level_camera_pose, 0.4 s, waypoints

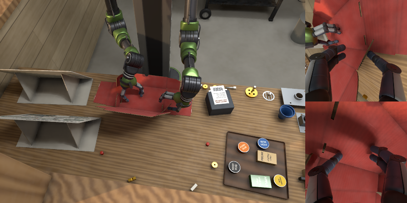R -153 1035 645, 16 96 -23, 89 -4 46, 66, tips 0 -42 146, 12 41 146, -12 40 146. L 27 984 565, -66 71 24, 59 69 -42, 51, tips 0 35 146, 12 -33 146, -12 -33 147. Base. Camera 1057, -4 86 51, 100 4 0
R462759411516596477589496546066t500500500i500500500m500500500 L507746391434571524559569458051t500500500i500500500m500500500 B500500500

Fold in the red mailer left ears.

R462762411516596478589496546065t500500501i500496501 L499745395420558515554581476049t500498500
